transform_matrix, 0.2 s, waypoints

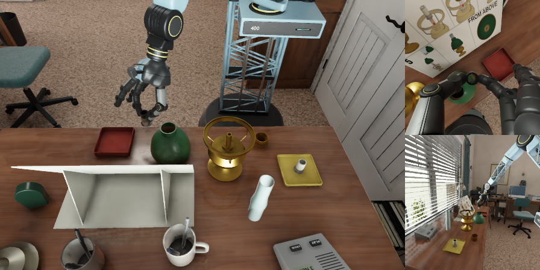R 654 -448 194, 38 -26 -89, -57 -82 0, 20, tips 0 -23 175, 30 95 177, 0 20 178, -30 106 172. Camera 1240 -246 754, -66 -2 -75, -4 100 1
matrix: 0.730 -0.568 0.381 0.654 -0.506 -0.823 -0.258 -0.448 0.459 -0.004 -0.888 0.194; gripper: 0.020; thumb: 0.000 -0.023 0.175; index: 0.030 0.095 0.177; middle: 0.000 0.020 0.178; ring: -0.030 0.106 0.172

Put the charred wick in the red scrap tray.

matrix: 0.687 -0.630 0.362 0.644 -0.556 -0.776 -0.297 -0.499 0.468 0.003 -0.884 0.168; gripper: 0.006; thumb: 0.000 -0.010 0.170; middle: 0.000 -0.001 0.170; ring: -0.030 0.107 0.171
